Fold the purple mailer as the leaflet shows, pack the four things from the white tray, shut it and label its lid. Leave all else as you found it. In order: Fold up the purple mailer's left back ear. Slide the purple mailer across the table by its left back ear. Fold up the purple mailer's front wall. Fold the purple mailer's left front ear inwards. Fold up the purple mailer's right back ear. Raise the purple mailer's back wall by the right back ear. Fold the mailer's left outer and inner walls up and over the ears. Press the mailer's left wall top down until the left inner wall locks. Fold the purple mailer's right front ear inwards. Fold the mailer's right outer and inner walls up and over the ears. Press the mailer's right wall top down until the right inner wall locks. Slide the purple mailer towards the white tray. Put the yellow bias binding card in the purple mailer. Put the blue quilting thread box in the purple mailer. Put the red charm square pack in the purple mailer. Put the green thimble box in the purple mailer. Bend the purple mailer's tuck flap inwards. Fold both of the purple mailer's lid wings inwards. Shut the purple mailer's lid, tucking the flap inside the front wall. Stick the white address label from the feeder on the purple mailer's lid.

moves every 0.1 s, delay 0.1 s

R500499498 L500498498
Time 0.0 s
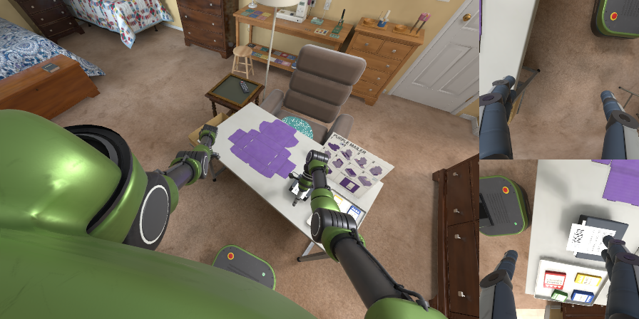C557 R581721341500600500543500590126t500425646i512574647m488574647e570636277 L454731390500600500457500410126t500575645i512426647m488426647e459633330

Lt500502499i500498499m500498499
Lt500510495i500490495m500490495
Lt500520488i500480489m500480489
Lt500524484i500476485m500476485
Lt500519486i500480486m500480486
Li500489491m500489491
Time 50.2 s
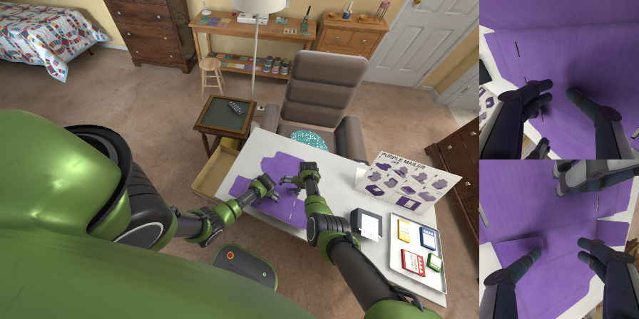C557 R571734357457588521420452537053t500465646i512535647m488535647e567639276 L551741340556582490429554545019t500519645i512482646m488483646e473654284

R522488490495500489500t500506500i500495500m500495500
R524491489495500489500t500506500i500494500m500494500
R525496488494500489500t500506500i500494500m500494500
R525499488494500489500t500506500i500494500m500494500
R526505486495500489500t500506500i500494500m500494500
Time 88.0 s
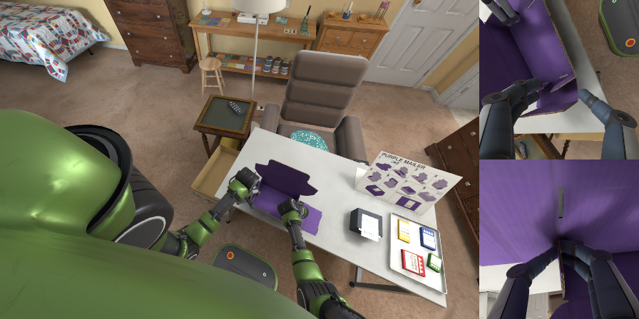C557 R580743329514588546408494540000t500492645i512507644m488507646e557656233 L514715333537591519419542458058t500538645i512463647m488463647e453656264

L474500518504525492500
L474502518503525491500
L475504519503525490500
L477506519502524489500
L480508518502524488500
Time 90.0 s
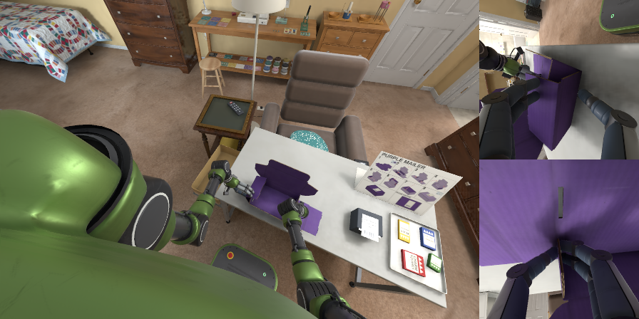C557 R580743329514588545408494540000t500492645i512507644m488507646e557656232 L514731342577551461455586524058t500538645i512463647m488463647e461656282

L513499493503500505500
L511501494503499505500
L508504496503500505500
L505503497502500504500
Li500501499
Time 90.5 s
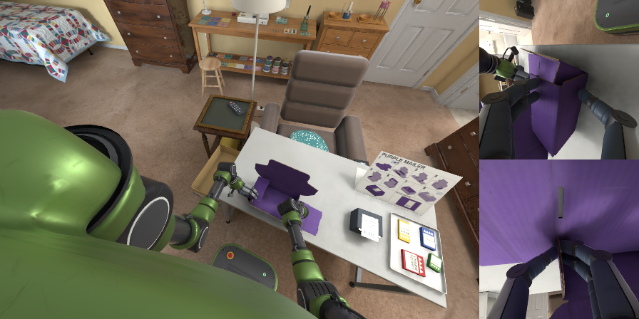C557 R580743329514588545408494540000t500492645i512507644m488507646e557656233 L518731340573558463449582527059t500538645i512462647m488462647e461656279

hold
Lm500502500
Li500502500
hold
L500500499502499505500i500503501m500503500
L498497500506498512500
L497494499510497520500
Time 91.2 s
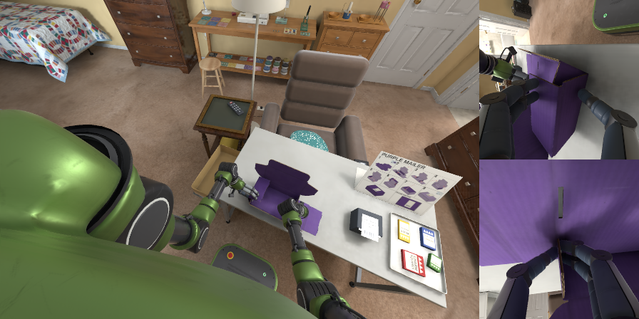C557 R580743329514588545408494540000t500492645i512507644m488507646e557656233 L519731339572559463447580528059t500538645i512462646m488462647e461656278

L497491499512496525500i500504500
L498490497512493527500m500504499
L498490495512488527500i500505499m500505499
L498491492510481526500i500506499
L499492489508473524500m500504500
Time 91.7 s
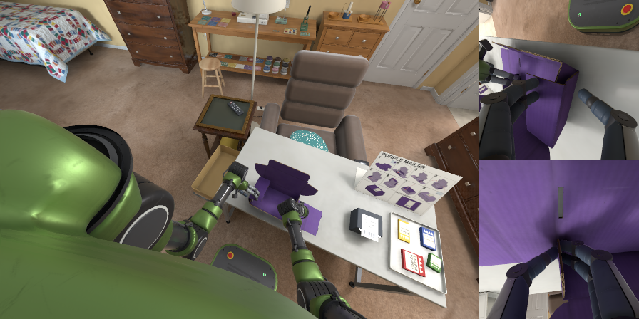C557 R580743329514588546408494540000t500492645i512507644m488507646e557656233 L517729339554581476426559533060t500538645i512461647m488462647e460656273

L500494486505466520500
L502496485502460516500i500505500
L504498484500456512500m500499500
L507499484499454508500m500498500
L509500484499453504500i500501501m500497500
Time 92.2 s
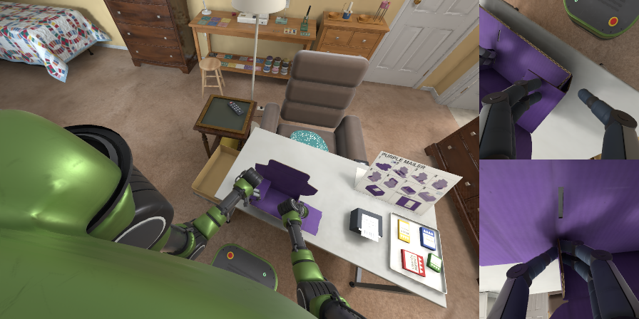C557 R580743329514588546408494540000t500492645i512507644m488507646e557656233 L517726335532595502406532494055t500538645i512466646m488466646e459656271

L510500485499453502500i500499501
L511501487500453500500i500497501
L513501489500454499500i500496501
L512504491505460494500i500495501
L510508494513471488500i500495501
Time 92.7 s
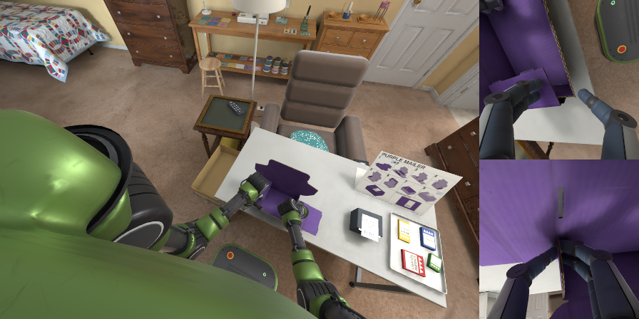C557 R580743329514588546408494540000t500492645i512507644m488507646e557656233 L521726330522595520428530438056t500538645i512467646m488463646e459656271

L506510496519480484500
L504511498523486483500i500497500
L504510500522489485500i500498500
L505509500519491487500
L506508502514493491500
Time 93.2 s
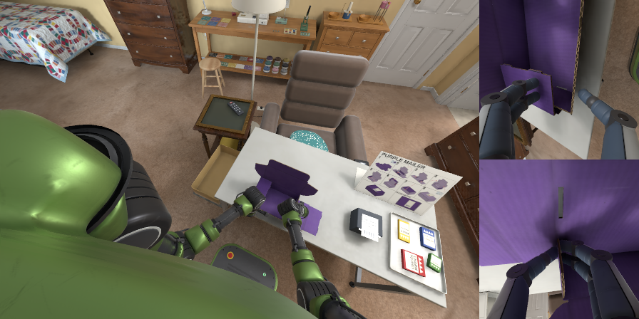C557 R580743329514588546408494540000t500492645i512507644m488507646e557656233 L524729329528584546455554429059t500538645i512462647m488463646e449656263

L505508503509494494500i500501500
L505509504
L505509504501497499500i500502500
L505509505499497501500t500499500i500501500
L505510506498498502500t500495500i500503500m500504500
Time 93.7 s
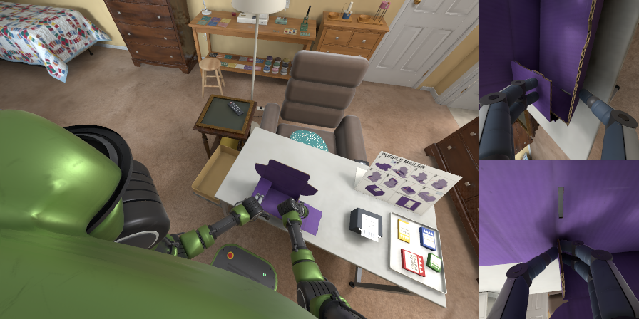C557 R580743329514588546408494540000t500492645i512507644m488507646e557656233 L526732330531572562468569435061t500539645i512461647m488462646e446655262

L503509506497499502500t500494500i500505500m500507500
L502508505
Lm500507500
hold
hold
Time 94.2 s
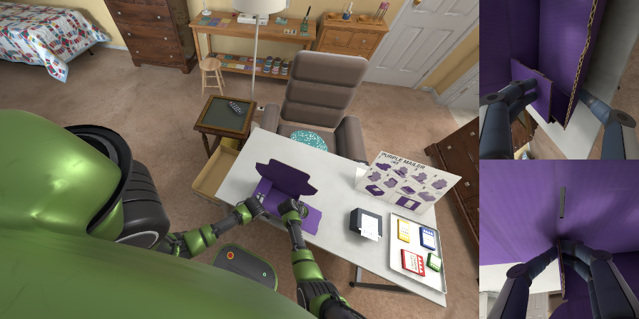C557 R580743330514588546408494540000t500492645i512507644m488507646e557656234 L528733331529572563469569435061t500537645i512459646m488459646e448656263

hold
hold
hold
L499503504497501501500
L497500503497502501500
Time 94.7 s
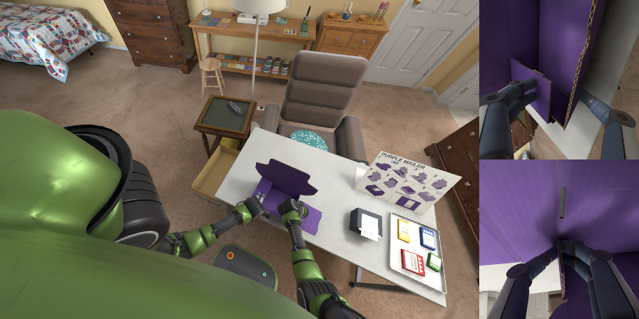C557 R580743330514588546408494540000t500492645i512507644m488507646e557656234 L528733331529572563469569435061t500537645i512459646m488459646e448656263

L495497504
L494496504t500495499
hold
L498498502t500494499i500504500
Li500504500m500505501
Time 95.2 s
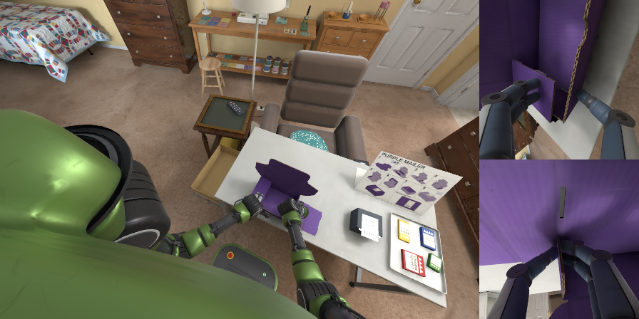C557 R580742329514588546408494540000t500493645i512507644m488507646e557656233 L526731332530573561467568434055t500535645i512463646m488463646e447656261

Lt500497500m500504500
Lt500498500i500502500
Lm500503500
L500500501502501499500t500499500m500502500
L501502502505501498500
L501503503507501497500t500500501
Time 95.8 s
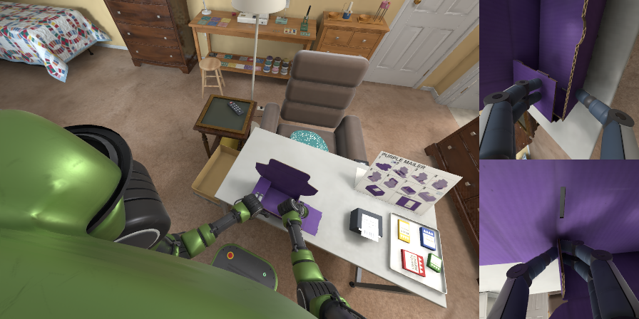C557 R580743329514588546408494540000t500493645i512507644m488507646e557656233 L526731332531573561467568435051t500534645i512466647m488466646e447656261

L502505503507500496500i500499500
L502505503506500497500
L503506502
L503506502501500500500
L504506502498500501500
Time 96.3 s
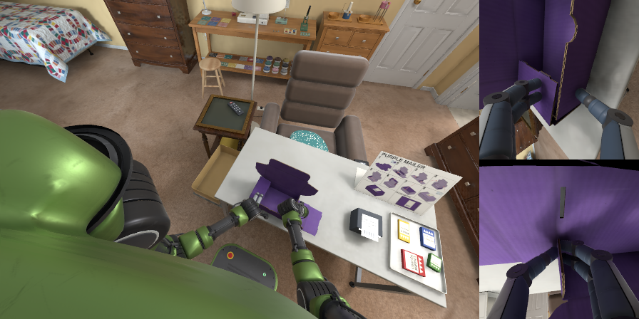C557 R580743329514588546408494540000t500492645i512507644m488507646e557656233 L526733333533567566470574440051t500534646i512466647m488466646e445655261

hold
L503503501498500501500
Lm500501500
hold
hold
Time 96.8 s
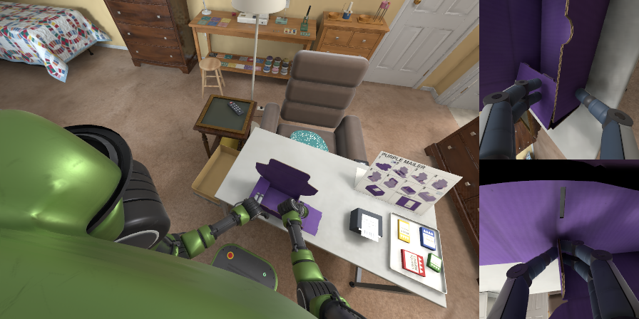C557 R580743329514588546408494540000t500493645i512507644m488507646e557656233 L527734333532569565469573439051t500534646i512465647m488466646e447656262

L501501500493501503500
L500500498487503507500
L498497498481506511500
L497494499477509513500
L495492500475515515500
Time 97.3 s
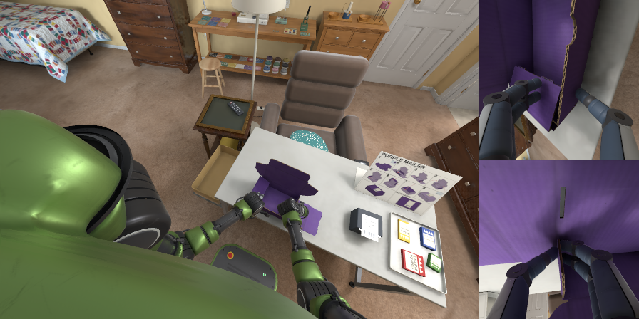C557 R580743329514588546408494540000t500493645i512507644m488507646e557656233 L526734332529579554461561431052t500534646i512465647m488464646e450656263

L493491502476520516500t500504499i500498500m500499500
L490492504481528515500m500499500
L488494506486534513500t500504500i500498500m500499500
L487497509492540509500
L487498511495543506500
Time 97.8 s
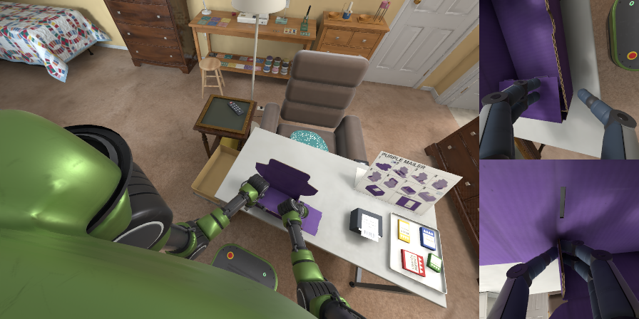C557 R580743329514588546408494540000t500493645i512507644m488507646e557656233 L523731332524594525433535435057t500537645i512464647m488463646e460656272

L488499512498545504500
L489500514499546503500
L491501514500546501500m500500501
L493501514500543500500
L495501510500531500500
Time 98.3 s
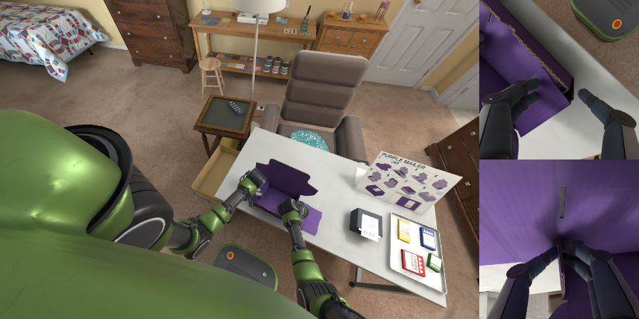C557 R580743329514588546408494540000t500493645i512507644m488507646e557656233 L519731338529596503405530492059t500538646i512464646m488462647e463656274

hold
hold
Lm500502500
hold
Lm500503500
L501501502500506497500t500495500i500505500m500500499
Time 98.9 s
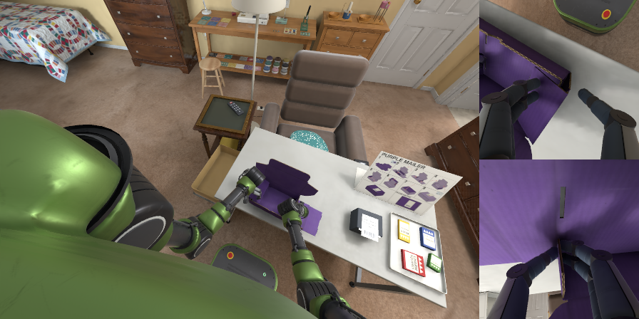C557 R580743329514588546408494540000t500493645i512507644m488507646e557656233 L518731340529595497405530512059t500538646i512464646m488461647e463656275

L503501505499517493500
L505502508497527490500t500495500i500505500
L505503510496531488500t500495500i500499500
L505503509496527488500t500494499i500504500m500505500
L505504505496517489500t500496499
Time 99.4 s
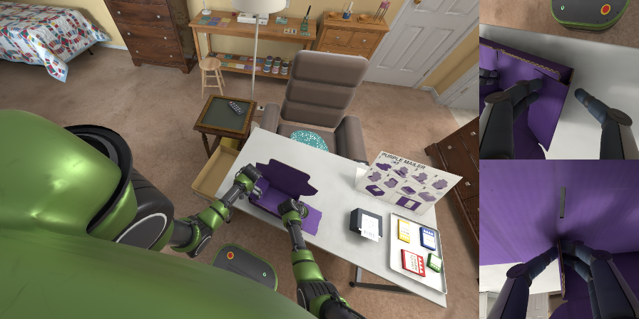C557 R580743329514588546408494540000t500493645i512507644m488507646e557656233 L519731342537591484416541535051t500532646i512466647m488461646e463656276

L505504502t500495499i500506500m500507500
L505504500500502499500t500496499i500506499m500505500
L506503500503500505500t500496499i500507499m500504499
L507503500505500508500m500503499
L507503500506500510500t500504501i500502500m500503500
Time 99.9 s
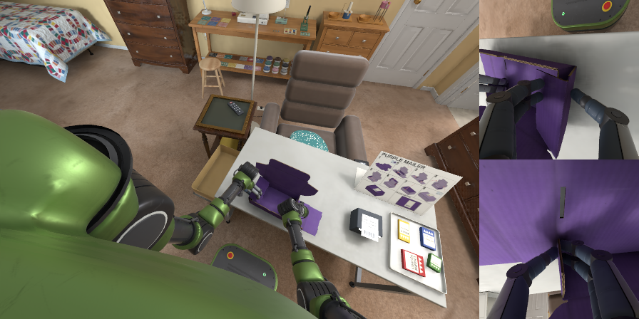C557 R580743329514588546408494540000t500493645i512507644m488507646e557656233 L521733342540589478422545543039t500526644i512470646m488469646e464656278

L507504501506500510500t500505502i500501501m500502501
L506505501t500505502
L503506500t500502501
L501508500500499501500
L499508501499499497500t500500499i500502500
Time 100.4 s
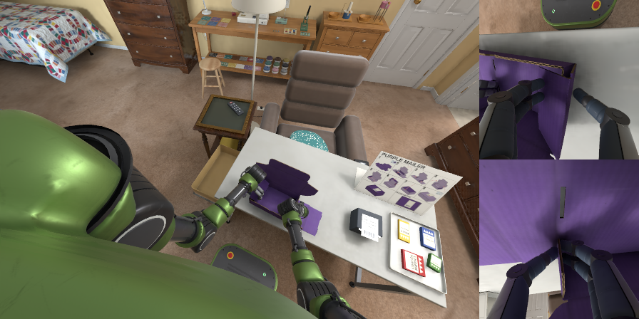C557 R580743329514588546408494540000t500493645i512507644m488507646e557656233 L523734343531594483418535546043t500531646i512470647m488470647e467655280

L499507501498499496500
Li500502500
Lm500502500
hold
hold
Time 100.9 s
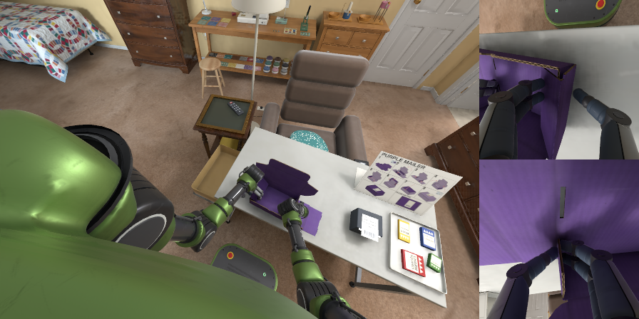C557 R580743329514588546408494540000t500493645i512507644m488507646e557656233 L523736343535592481420539545043t500530645i512470647m488470647e466655280

L499504499t500496500m500501500
L499507498i500501500m500500499
L499508498501500501500t500496501m500500499
L499507499502500503500t500496500m500499500
L498505500503500504500t500495500
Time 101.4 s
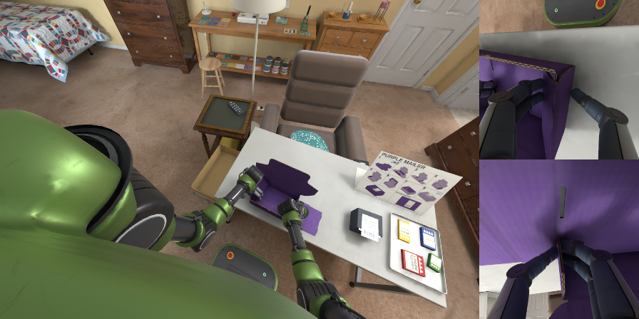C557 R580743329514588546408494540000t500493645i512507644m488507646e557656233 L523738342534592482419539545039t500527646i512470647m488470646e466655280

L498504501503500505500t500495500
L498503501502500505500t500495500
L497502501502500504500t500495500
L497502501t500495500
L497501501t500495500
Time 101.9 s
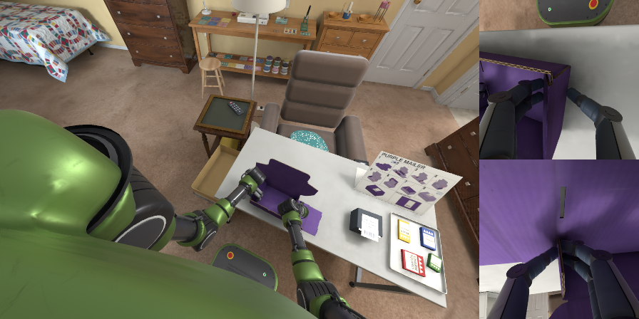C557 R580743329514588546408494540000t500493645i512507644m488507646e557656233 L522739343529595485417533546033t500519645i512470647m488469647e467655281

L498501502502500503500t500495500
L500501502504500505500t500495500i500502499
L501501502508500505500t500495500i500502499m500501500
L501501503513500505500t500495500i500501499m500501500
L501501503517499503500t500499500
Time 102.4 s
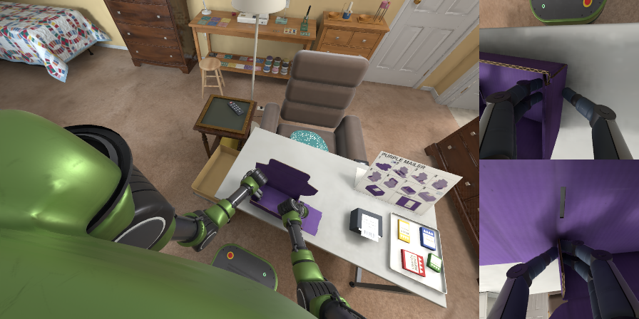C557 R580743329514588546408493540000t500493645i512507644m488507646e557656233 L521739344524596490416526547027t500512646i512468647m488468647e468655280

L501502503518499502500t500492496i500509498m500509498
L501502502516499501500t500484491i500518496m500517496
L500502502512499500500t500479488i500523494m500522494
Li500521495m500519495
hold
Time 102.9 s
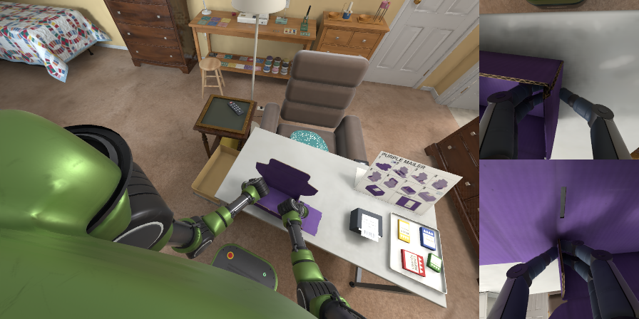C557 R580742329514588546408494540000t500492645i512507644m488507646e557656233 L521740345522597510415514551015t500506642i512474645m488474646e465656276

Lt500484492i500516496m500515496
hold
Lt500485493
hold
Rt500516492i500490497m500490495
